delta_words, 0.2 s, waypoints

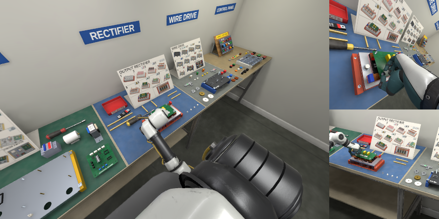R -35 614 451, 1 100 9, 4 -9 100, 6, tips 17 32 106, 18 63 108, 6 43 74, -10 41 66, -22 39 60. Base. Head -39 48. Camera 698, 0 75 67, 100 0 0

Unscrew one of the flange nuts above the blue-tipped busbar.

R left 1 down 1 tipaway 0 close 6t500504500i501494499m500500500r500500499l500500500 E502500
